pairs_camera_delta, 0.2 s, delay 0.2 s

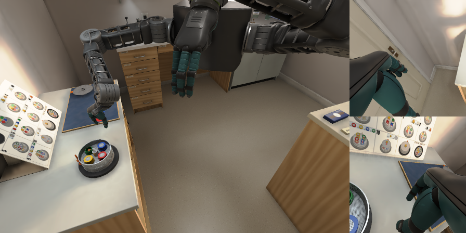R -350 35 828, 3 75 66, -89 -28 35, 27, tips 15 18 125, 15 76 125, 6 44 74, -10 40 66. L 30 -93 414, 4 74 67, 40 -62 67, 96, tips 15 12 123, 21 -106 124, 4 -106 125, -13 -107 122. Base. Camera 1537, -4 -74 -67

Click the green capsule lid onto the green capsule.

R: position x=-23 y=-59 z=+83 rotation rx=+0.3 ry=+0.2 rz=-0.2 grip=-1 thumb thumb_x=+0 thumb_y=+0 thumb_z=+0 index index_x=+0 index_y=+0 index_z=+0 middle middle_x=+0 middle_y=+0 middle_z=+0 ring ring_x=+0 ring_y=+0 ring_z=+0 | L: position x=+0 y=+0 z=+0 | base forward=+0 left=+0 turn_left=+0.0
